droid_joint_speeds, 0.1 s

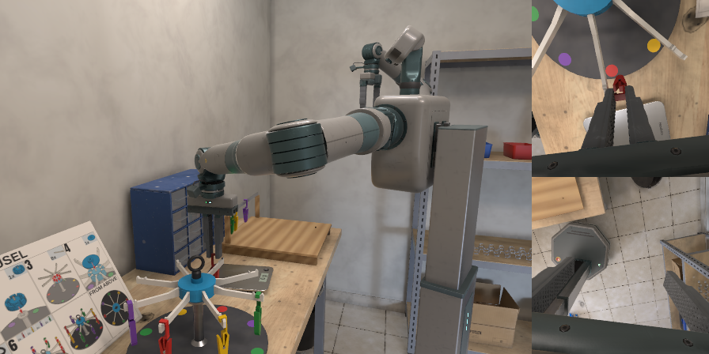R joints 134 67 -85 126 -46 114 -111, 338 -352 548, 0 0 -100, 0 -100 0, 128. L joints 97 99 -108 118 84 -80 133, 362 587 174, 0 0 -100, 92 40 0, 15. Torso joints 895. Base. Camera -336 1221 571, 62 -76 -19, -78 -63 0

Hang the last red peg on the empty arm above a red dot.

[0.00, 0.00, 0.00, 0.00, 0.00, 0.00, 0.00, 0.00, -0.01, 0.06, 0.01, 0.05, -0.01, -0.01, 0.00, 1.00, 0.000, 0.000, 0.000, 0.00]
